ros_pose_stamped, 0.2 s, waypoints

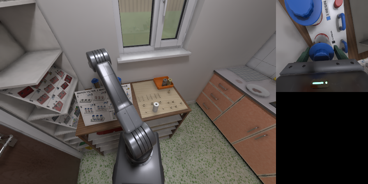R 666 345 140, 0 0 -100, -99 10 0, 81. Base. Camera -87 4 777, 69 2 -72, 2 -100 0
pose: {position: {x: 0.6655, y: 0.3445, z: 0.1399}, orientation: {x: -0.669, y: 0.743, z: 0.001, w: 0.000}}
gripper: {position: 0.0807}
base: {forward: 0.0000, left: 0.0000, turn_left: 0.000}

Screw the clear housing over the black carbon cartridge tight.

pose: {position: {x: 0.6651, y: 0.3441, z: 0.1395}, orientation: {x: -0.818, y: 0.575, z: 0.000, w: -0.001}}
base: {forward: 0.0002, left: -0.0004, turn_left: 0.000}
